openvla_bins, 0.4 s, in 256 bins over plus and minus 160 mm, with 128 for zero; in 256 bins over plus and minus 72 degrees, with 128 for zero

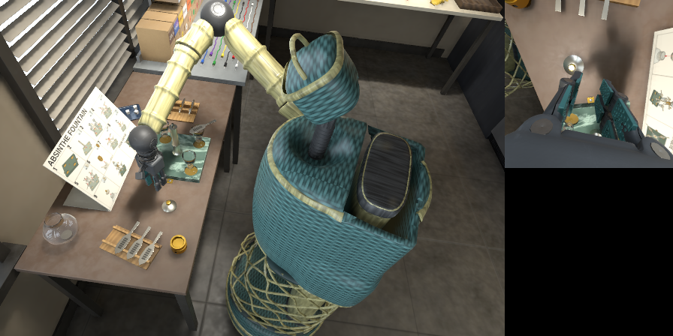R -361 49 1166, -7 61 79, -85 -44 27, 34. Base. Camera 1869, 7 -62 -78

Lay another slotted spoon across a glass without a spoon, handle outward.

94 185 97 129 122 121 77 128 128 128
